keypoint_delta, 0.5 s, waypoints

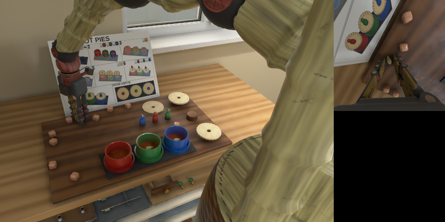R -306 618 771, 0 100 1, 86 0 -51, 29. Base. Camera 651, 3 59 80, 100 -6 0

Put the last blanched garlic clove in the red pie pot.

R500500500514501491486500508 B500500500
